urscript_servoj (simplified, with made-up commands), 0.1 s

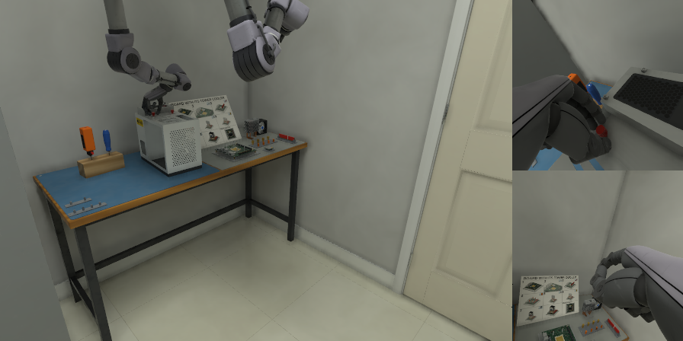R joints -7 21 136 62 -65 -6, 418 -141 1331, 13 60 -79, 75 46 47, 0, tips 33 78 95, 26 110 121, 5 40 64, -11 38 58, -27 36 55. L joints -2 3 77 -31 -101 140, 303 412 1024, 5 17 -98, 73 -68 -8, 19, tips 15 -29 124, 22 -64 125, 5 -64 126, -11 -40 66, -27 -38 59. Torso joints 802. Base. Camera -707 -829 1353, 78 50 -38, 54 -84 1
right: servoj([-0.1215, 0.3678, 2.3780, 1.0872, -1.1394, -0.1055])
right: rq_move(255)
right: set_thumb([0.033, 0.078, 0.095])
right: set_index([0.026, 0.110, 0.121])
right: set_middle([0.005, 0.040, 0.064])
right: set_ring([-0.011, 0.038, 0.058])
right: set_little([-0.027, 0.036, 0.055])
left: servoj([-0.0327, 0.0489, 1.3434, -0.5444, -1.7596, 2.4489])
left: rq_move(203)
left: set_thumb([0.015, -0.029, 0.124])
left: set_index([0.022, -0.064, 0.125])
left: set_middle([0.005, -0.064, 0.126])
left: set_ring([-0.011, -0.040, 0.066])
left: set_little([-0.027, -0.038, 0.059])
set_torso([0.802])
set_base([0.000, 0.000, 0.0000])

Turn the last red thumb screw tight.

right: servoj([-0.1212, 0.3670, 2.3784, 1.0864, -1.1407, -0.1052])
right: set_little([-0.027, 0.035, 0.055])
left: servoj([-0.0327, 0.0494, 1.3434, -0.5443, -1.7597, 2.4473])
left: rq_move(231)
left: set_thumb([0.015, -0.034, 0.124])
left: set_index([0.021, -0.058, 0.125])
left: set_middle([0.005, -0.058, 0.126])
